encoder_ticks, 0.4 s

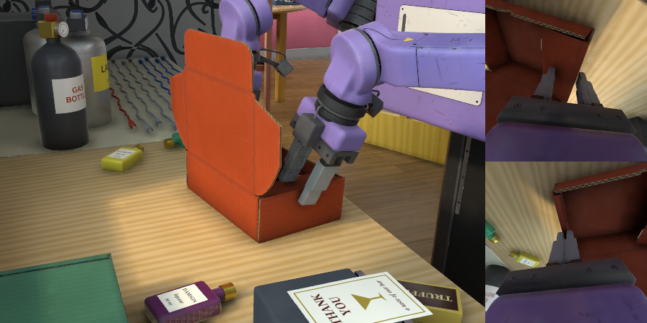R joints 125 44 57 118 -57 -82 91, 464 -154 814, 18 -1 -98, 0 100 -1, 5. L joints 99 46 81 119 -71 -74 97, 461 61 800, 21 -32 -92, -1 94 -33, 43. Torso joints 572. Base. Camera 910 651 1119, -48 -80 -36, -86 51 0
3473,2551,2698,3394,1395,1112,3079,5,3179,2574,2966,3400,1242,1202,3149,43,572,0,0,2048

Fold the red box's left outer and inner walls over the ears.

3449,2546,2691,3389,1371,1138,3076,0,3279,2386,2879,3307,1343,979,3279,42,568,0,0,2048
